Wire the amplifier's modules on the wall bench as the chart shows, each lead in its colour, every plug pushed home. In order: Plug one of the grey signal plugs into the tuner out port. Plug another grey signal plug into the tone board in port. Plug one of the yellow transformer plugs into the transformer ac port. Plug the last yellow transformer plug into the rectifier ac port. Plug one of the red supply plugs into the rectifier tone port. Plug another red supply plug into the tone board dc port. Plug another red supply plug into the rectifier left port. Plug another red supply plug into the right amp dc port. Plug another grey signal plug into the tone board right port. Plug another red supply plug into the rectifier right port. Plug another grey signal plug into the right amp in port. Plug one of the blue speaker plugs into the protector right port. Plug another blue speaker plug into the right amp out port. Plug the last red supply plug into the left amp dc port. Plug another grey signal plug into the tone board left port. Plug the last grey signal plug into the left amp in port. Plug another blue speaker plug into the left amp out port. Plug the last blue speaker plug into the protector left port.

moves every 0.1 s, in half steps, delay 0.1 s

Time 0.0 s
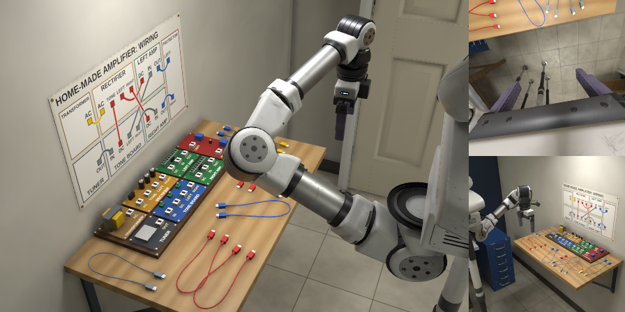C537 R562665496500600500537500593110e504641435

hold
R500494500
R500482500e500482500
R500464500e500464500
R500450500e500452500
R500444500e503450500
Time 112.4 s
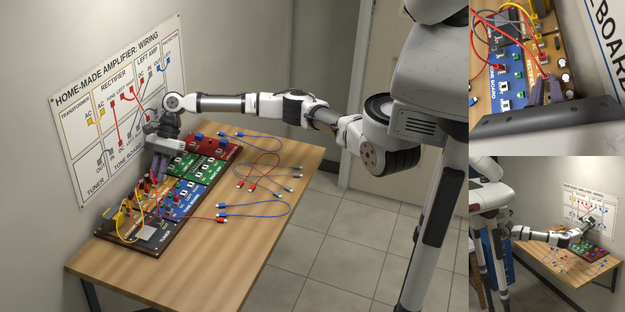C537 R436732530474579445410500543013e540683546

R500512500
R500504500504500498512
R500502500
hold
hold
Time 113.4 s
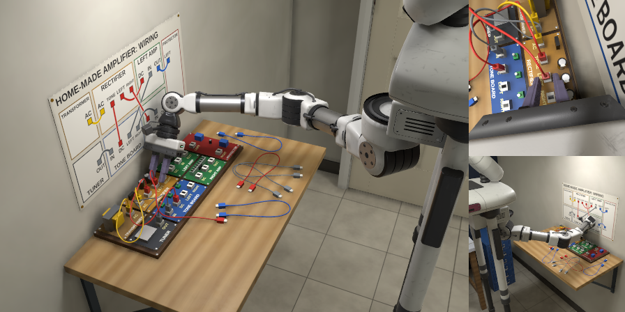C537 R436732530474580446410500543025e540683546

R510438513507508497500e517458517
R519416518510516493500e529438524
R532404521515530491500e548428531
R539408517518546487500e558424530
R542428514517556485500
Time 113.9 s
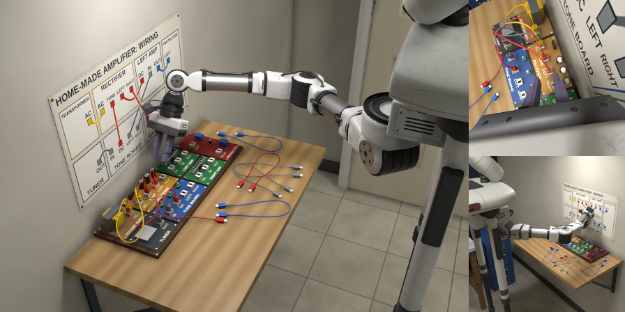C537 R441713534471587459418500558025e546671551

R540452510513558485500e550426517
R536472507511560486500e537434509
R536482505510562484500e530440503
R537488503508562483500e520448500
R536496501505562482500e511446495
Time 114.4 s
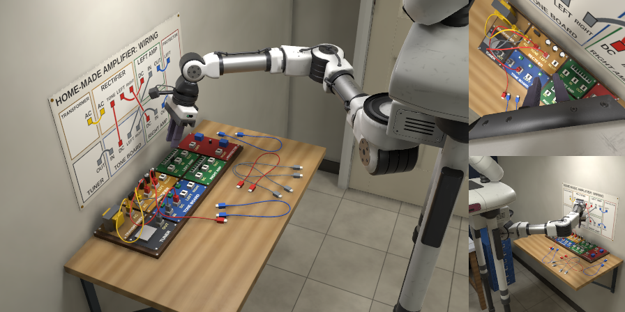C537 R451703536469594487460500591025e558653555

R533502500503560483500e506452493
R533506500501560484500e498462492
R536510501499562483500e496466491
R534510502498562481500
R533512500496560482500
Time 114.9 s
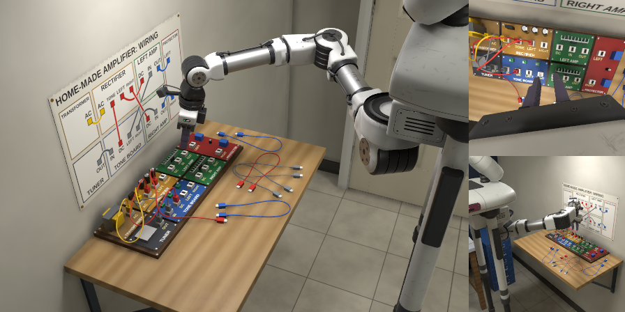C537 R460704537481598502514500599025e560642553

R533514500493560481500
R533516500492560482500e490486493
R531518501490560483500
R532518503488560484500
R533518504485560483500
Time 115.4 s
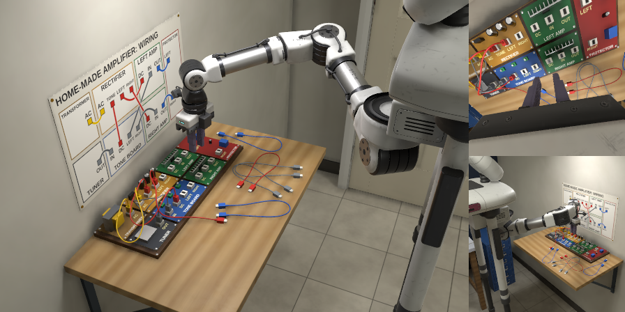C537 R469708537498600501563500578025e558638552

R534518506483560483500e511508506
R534520506481558487500e517510508
R535520508479558488500
R535520508475558490500
R536520510474558492500
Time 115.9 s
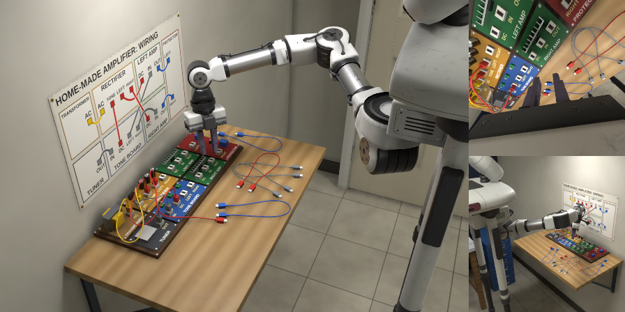C537 R478713538507598482594500535025e562641554

R536522512473556495500e555526514
R538522511470554497500
R539522513467554500500
R542524514464554504500
R547524516463550506500
